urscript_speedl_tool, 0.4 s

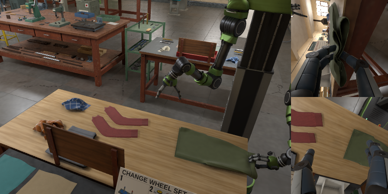R 170 760 1226, 0 100 0, 99 0 11, 126, tips 0 -75 146, 12 74 146, -12 74 147. L 672 1032 947, -95 21 25, 20 98 -5, 0, tips 0 4 144, 12 -15 148, -12 -13 148. Base. Camera 1832, 2 53 85, 100 -3 0

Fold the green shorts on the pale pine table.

speedl(in_tool([0.000, 0.000, 0.000, 0.00, 0.00, 0.00]), a=5) # right
rq_move(0) # right
set_thumb([0.000, 0.000, 0.000]) # right
set_index([0.000, 0.000, 0.000]) # right
set_middle([0.000, 0.000, 0.000]) # right
speedl(in_tool([0.000, -0.052, -0.014, 0.00, 0.00, 0.00]), a=5) # left
rq_move(255) # left
set_thumb([0.000, 0.000, 0.000]) # left
set_index([0.000, 0.000, 0.000]) # left
set_middle([0.000, 0.000, 0.000]) # left
set_base([0.000, 0.000, 0.000])
